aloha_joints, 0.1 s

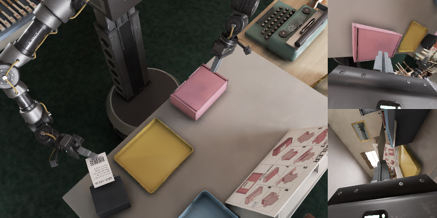R joints -21 69 -38 79 56 31 -11, 419 -580 124, 95 32 0, 0 0 -100, 0. L joints 86 19 -98 96 -52 3 -11, 514 -4 170, -2 -50 -87, 4 -86 50, 4. Torso joints 864. Camera 969 -687 1270, -38 32 -87, 72 69 -6
[1.493, 0.335, -1.713, 1.679, -0.906, 0.052, -0.199, 0.04, -0.371, 1.211, -0.662, 1.380, 0.976, 0.545, -0.198, 0.00, 0.864]

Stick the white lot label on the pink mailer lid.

[1.494, 0.333, -1.713, 1.676, -0.906, 0.053, -0.200, 0.06, -0.391, 1.223, -0.659, 1.399, 0.994, 0.538, -0.196, 0.00, 0.864]
